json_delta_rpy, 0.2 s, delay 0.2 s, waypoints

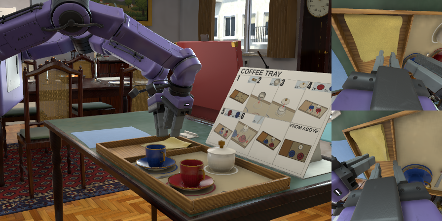R 607 -169 91, -11 31 -94, 32 -89 -33, 36. L 592 -94 62, 6 -31 -95, 15 -94 31, 20. Base. Camera 376 -1289 342, 18 97 -17, 98 -19 0

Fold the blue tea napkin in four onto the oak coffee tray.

{"right": {"position": {"x": -31.8, "y": 46.8, "z": 0.0}, "rotation": {"roll": -3.7, "pitch": -1.2, "yaw": 18.2}}, "left": {"position": {"x": -36.1, "y": 78.1, "z": 10.0}, "rotation": {"roll": 3.9, "pitch": 0.9, "yaw": -18.2}}, "base": {"forward": -0.1, "left": 0.0, "turn_left": 0.0}}
